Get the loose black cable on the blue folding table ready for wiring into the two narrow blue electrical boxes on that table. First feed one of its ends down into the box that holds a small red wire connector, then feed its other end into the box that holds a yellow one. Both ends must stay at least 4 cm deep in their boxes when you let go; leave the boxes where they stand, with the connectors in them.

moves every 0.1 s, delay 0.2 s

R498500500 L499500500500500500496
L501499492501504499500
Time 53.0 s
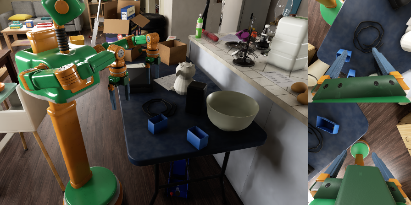C532 R463628443500600499446499416080e427577409 L498633518500600500553500584080e463588552

L506497481503510497491
R499500499 L510496472504515495500
L512496468504517495495
L512495467503518495500
L512495467503518494496
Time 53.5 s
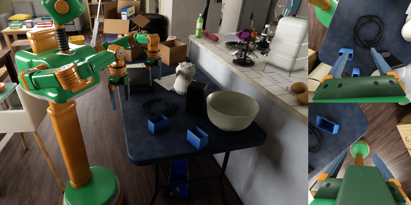C532 R463628443500600499446499416080e427577409 L502632508506600505568492573066e469580545

L513495468503518494500
L513495468503518494495
L513495466503518494500
L513495466504517494495e508488469
L513495467504517494500e506489469
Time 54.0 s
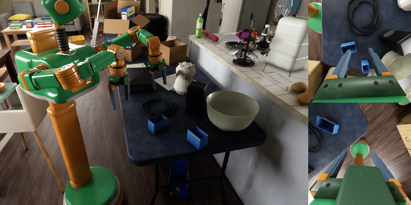C532 R463628443500600499446499416080e427577409 L510630491518598509586480547057e475572531

L513495467503518494495
L513495467503518494500
L514495466503518494496
L513495466503518494500
L513495466503518493495
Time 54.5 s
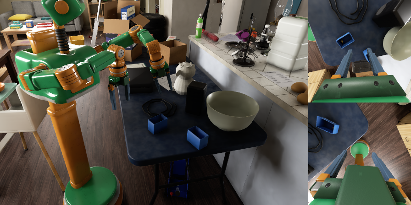C532 R463628443500600499446499416080e427577410 L517627474530595510593469517043e478568515

L513494465504518493500
L513494466504518494495
L513495466503518494500
L514495466503518493497
L513495468503517494500
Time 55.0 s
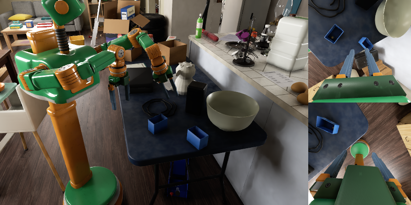C532 R463628443500600499446499416080e427577410 L524624457541591506590460485033e478570500

L510495472503514495500
L506497481502510496500
hold
hold
hold
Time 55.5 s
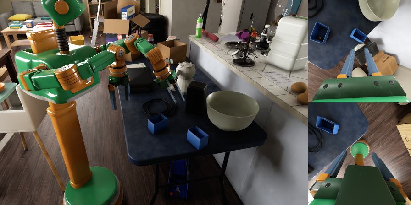C532 R463628443500600499446499416080e427577410 L529623445548588501582455465030e476572490

hold
L499499500
L499500500
R498505500e500506500 L498505500e499504498
R498514500e500514500 L498514501e499512498
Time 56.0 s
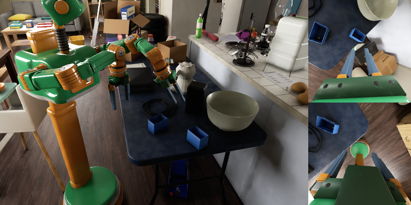C532 R463628443500600499446499416080e427577410 L529623445548588501582455465030e476572490

R499522500e500522499 L498521501e499520499
R499526500e500525499 L498526500e501525499
R499525500e500524499 L499525500e501524499
R499519500e500520500 L498519500e500521499
R498516500e500518500 L498516501e499519498
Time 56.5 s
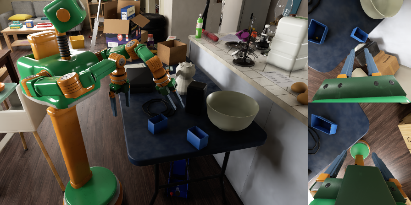C532 R463640443500600499446499416080e427587409 L529635445548587501582455465030e476581490

R498511500e499515501 L498511501e498517498
hold
hold
hold
hold
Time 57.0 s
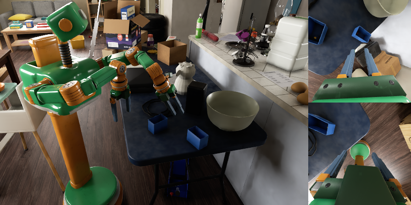C532 R463643443500600499446499416080e427593410 L529638445548587501582455465030e475587490

hold
L497499516500498502500
L496498532500495504500
L495497546500493505500
L494497553501492506500
L494497557501492507500
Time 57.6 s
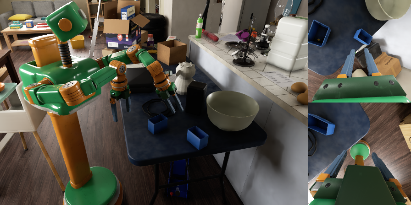C532 R463643443500600499446499416080e427593410 L529638453545589502585458469030e478585500

L494498557501491508500
L494501557502491508500e497500536
L494505555502491507500
L493510554502491507500
L493515553502491507500
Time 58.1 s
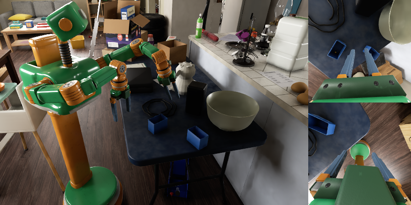C532 R463643443500600499446499416080e427593409 L526638482533594508593469482030e477585521

L494521552502491507500
L494526550501491507500
L494530547501491508500
L494532545502491508500
L494532544502492507500e495521515
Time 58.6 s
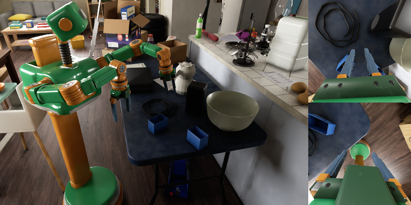C532 R463643443500600499446499416080e427593409 L524649509519597512598481497030e475593537

L494533545501492506500
L494532544501491506500
L495531541502492507500
L496524533502494505500
L496517524501495503500
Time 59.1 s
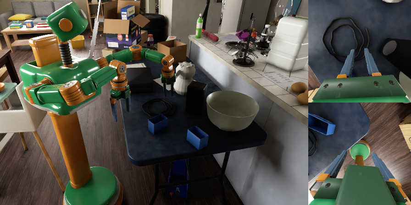C532 R463643443500600499446499416080e427593409 L522666531504599515599495511030e473602542

L497509513
hold
L499499500501500500500
hold
hold
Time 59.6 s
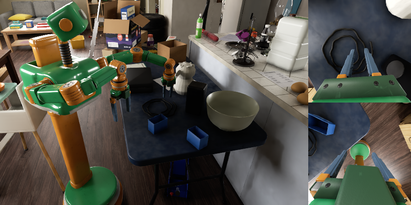C532 R463643443500600499446499416080e427593409 L521672540499599516599499517030e473604542

L498500500
hold
L496505500499500500493
L494515501497499499500
L493523502496499499500
L493524502496499499500
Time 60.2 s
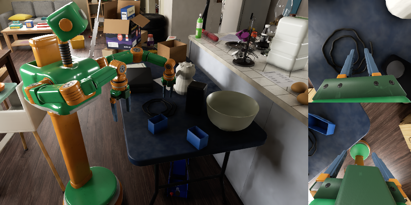C532 R463643443500600499446499416080e427593409 L520674540498599516599499517023e472605543

L494522501497499499500
L496518500
L498514500
L498513500
L498509500
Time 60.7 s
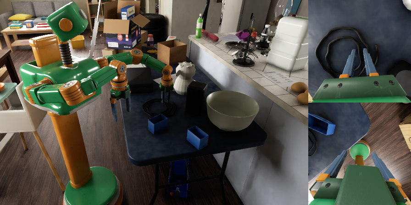C532 R463643443500600499446499416080e427593409 L519686541499599511598499518023e472608544

L498506500
L499506500500499500478
hold
hold
hold
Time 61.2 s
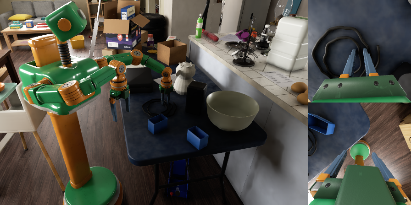C532 R462643443500600499446499416080e427593410 L518687541499599511598499519010e473608543

hold
L503506501
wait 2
L504498500501502497500
L504489500501503494500
L503472500502505491500
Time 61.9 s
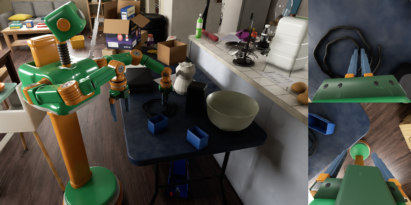C532 R463643443500600499446499416080e427593410 L518687541501599511598497518007e472608544

R496499499 L500455499503507487500
L500447498504509485500
R497500499 L501446498503509485500
L503447499503509485500
L503447499503509484500
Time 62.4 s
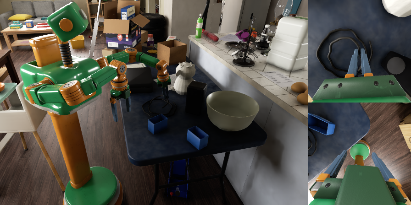C532 R463643443500600499446499416080e427593409 L520667540524596513597475505007e460609555

L503447499502509484500
L502446498501509484500
L502446498501510484500
L502447498501510484500
L502446498500510484500
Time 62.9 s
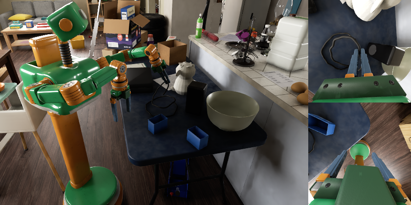C532 R463644443500600499446499416080e427593409 L521642539549586510587452491007e453611559

L502446498499510484500
L502446498498510483500e501502499
L502446498498510483500e504500498
L502445497498510483500e505497498
L502446497497510484500e507494497
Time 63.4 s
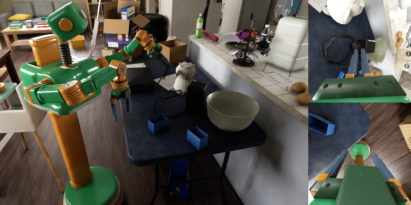C532 R463644443500600499446499416080e427593409 L523612538574567496565427477007e453611559

L502445497496510484500
L502446497496510484500
L502445497496511483500
L501446497495511483500
L501445497494510484500
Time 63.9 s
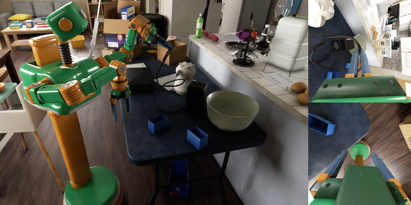C532 R463644443500600499446499416080e427593409 L525587537586547479541413473007e457606557

L501444496493510484500
L501444496493511484500
L501445497493511484500
L501447497492510485500
L501450498492509486500
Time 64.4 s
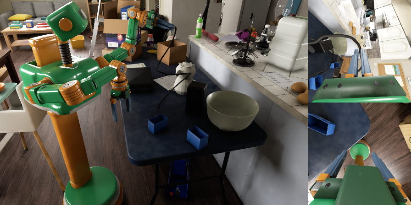C532 R463644443500600499446499416080e427593409 L526560536588520458512403479007e461595553

L500461498494507489500
L499474499496504493500
L499486499498502496500
hold
L498499499499500499500
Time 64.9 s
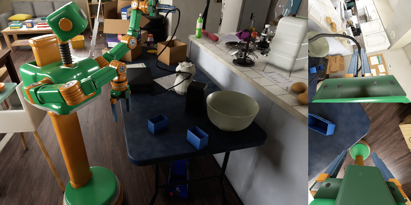C532 R463644443500600499446499416080e427593409 L527541535584499445492401488007e462586548

hold
hold
hold
hold
L497499499
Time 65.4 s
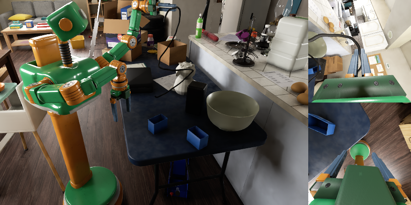C532 R463644443500600499446499416080e427593409 L527541535584498445491401489007e462586548

L496498499
hold
hold
hold
hold
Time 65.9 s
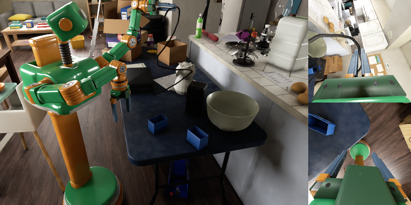C532 R463644443500600499446499416080e427593409 L527540535584498446491401489007e462586548

hold
hold
hold
hold
hold
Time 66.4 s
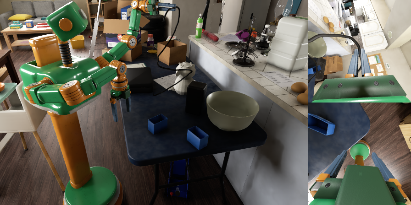C532 R463644443500600499446499416080e427593409 L527540535584498445491401489007e462586548

hold
hold
hold
hold
hold
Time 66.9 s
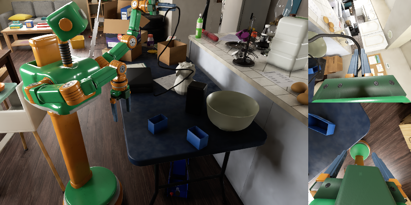C532 R463644443500600499446499416080e427593409 L527540535584498445491401489007e462586548

hold
hold
hold
hold
hold
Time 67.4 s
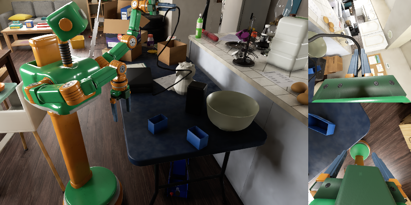C532 R463644443500600499446499416080e427593409 L527540535584498445491401489007e462586548

hold
hold
hold
hold
hold
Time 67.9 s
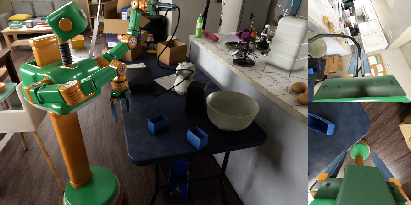C532 R463644443500600499446499416080e427593409 L527540535584498445491401489007e462586548

hold
hold
hold
hold
hold
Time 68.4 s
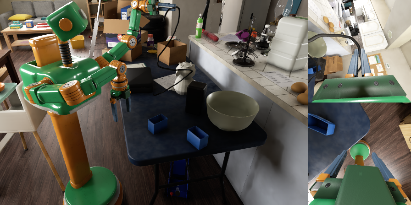C532 R463644443500600499446499416080e427593409 L527540535584498445491401489007e462586548

hold
hold
hold
hold
hold
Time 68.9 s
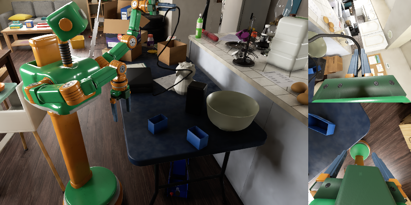C532 R463644443500600499446499416080e427593409 L527540535584498445491401489007e462586548

hold
hold
hold
hold
hold
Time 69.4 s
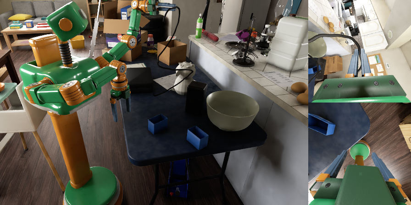C532 R463644443500600499446499416080e427593409 L527540535584498445491401489007e462586548

hold
hold
hold
hold
hold
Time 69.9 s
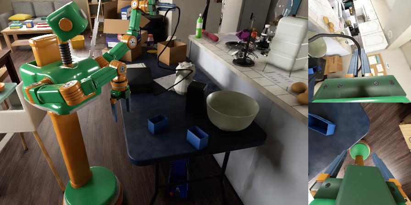C532 R463644443500600499446499416080e427593409 L527540535584498445491401489007e462586548

hold
hold
hold
hold
hold
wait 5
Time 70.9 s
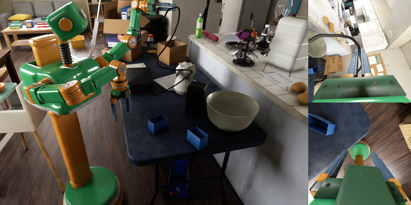C532 R463644443500600499446499416080e427593409 L527540535584498445491401489007e462586548

hold
hold
hold
L499500495
L502500489501501500500
L505500481e501504500
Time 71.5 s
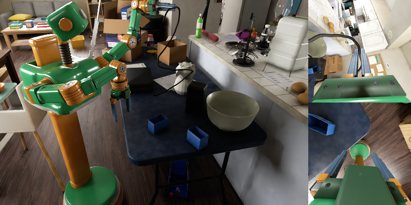C532 R463644443500600499446499416080e427593409 L527540535584498445491401489007e462587548

L508500472502501499500
L512501462502502499500
L514501454503503499500
L516501450503502499500
L517501448503502498500
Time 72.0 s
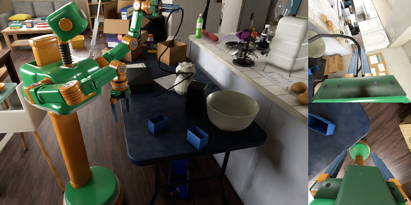C532 R463644443500600499446499416080e427593409 L532541522583500444490401486007e465588546

L517501448503503498500
L516501449503503499500
L515503450503502499500
L514507452503502500500
L512515456504502501500
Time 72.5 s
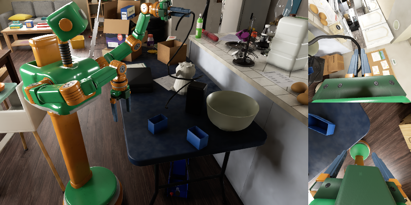C532 R463644443500600499446499416080e427593409 L542541496581502442488403480007e471585537

L508523461505502503500
L504533467506502504500e505505495
L500541472506503506500
L497548476507503508500
L496551478508502509500
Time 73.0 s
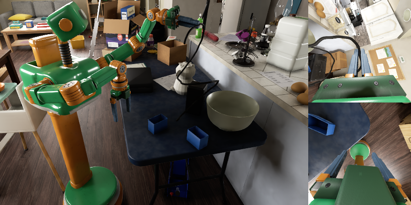C532 R463644443500600499446499416080e427593409 L548553475579510440491404472007e475587532

L496551478509502508500
L496552478509502508500
L496552478509503508500
L496551478509503508500
L496550478509502508500
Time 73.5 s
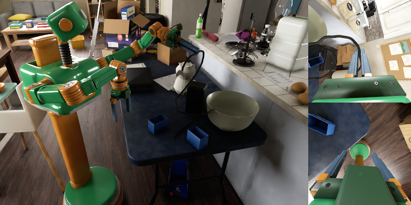C532 R463644443500600499446499416080e427593409 L547580463574530440504409459007e477593531

L496551478509502508500e507505486
L496551478509502507500e506505486
L497549479508502507500
L498548482508501507500
L499545485508499506500
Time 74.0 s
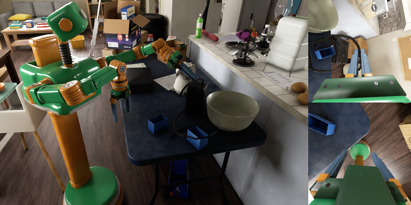C532 R463644443500600499446499416080e427593409 L547606452567548444513418445007e480596525

L501539491506495505500
L504534498504492504500
L507527507503488503500
L511522513502484502500
L513519516501482501500
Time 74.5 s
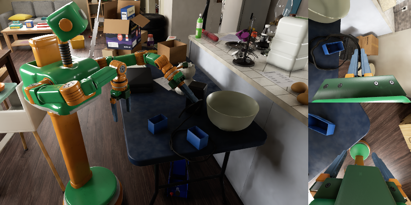C532 R463644443500600499446499416080e427593410 L549629448567561457527426438007e483600517

L513518518500481501500
L513517519500481501500
L513517519500481501500
L513517518500481501500
L513516518500481501500
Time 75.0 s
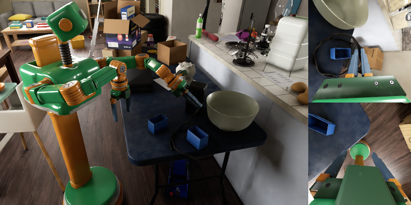C532 R463644443500600499446499416080e427593410 L556638456575562478546427449007e483604511

L510513515500484501500
L508511512500488500500
L505507509500492500500
L502504506500494500500
hold
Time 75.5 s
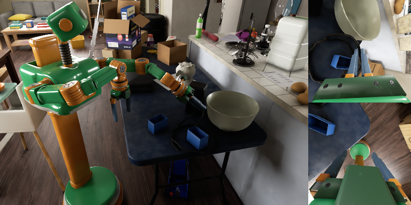C532 R463644443500600499446499416080e427593410 L563645464577563499559428464007e483607503

hold
hold
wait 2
L499499501
hold
hold
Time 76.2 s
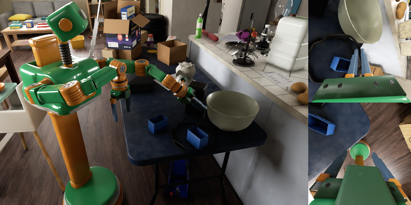C532 R463644443500600499446499416080e427593410 L563646465577563502560428466007e483607502

hold
L497502502
L496506506
L495511511
L495515514501500501500e501502512
L496517511503502500500
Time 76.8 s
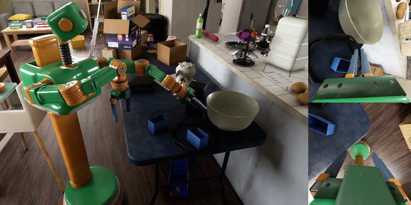C532 R463644443500600499446499416080e427593410 L563648467577563502560428466007e483608505

L497515506505504499500
L499511499509507498500
L500508492513510497500
L501506488514512495500
L500505487514513494500
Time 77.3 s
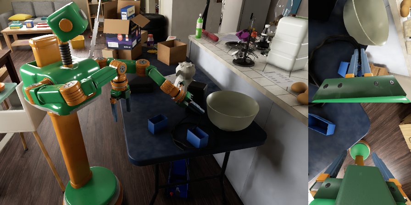C532 R463644443500600499446499416080e427593410 L563655470579562503556431454007e483610506

L499505487514512493500
L497506487514512493500
L496506487514512492500
L495506487513512492500
L494507487511512492500
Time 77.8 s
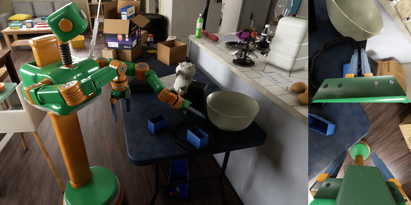C532 R463644443500600499446499416080e427593410 L563658463585552500536442427007e482613502

L494507487508513494500
L497508490503514498500
L499508493499515503500
L501508495496515506500
L502507495495513508500
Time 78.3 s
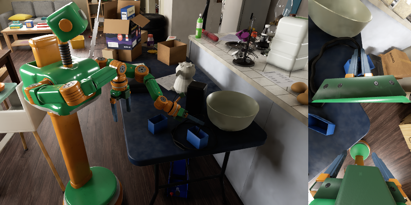C532 R463644443500600499446499416080e427593410 L562663456588545486512451414007e482616504

L501505496496510507500
L500502497497507505500
L499501499498504502500
hold
hold
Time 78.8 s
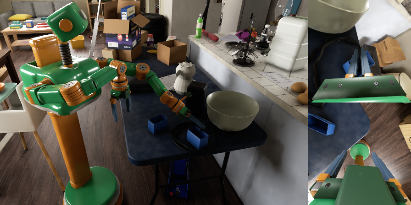C532 R463644443500600499446499416080e427593410 L564666455578553468502446416007e483615508

hold
L498499500501500500519
hold
hold
hold
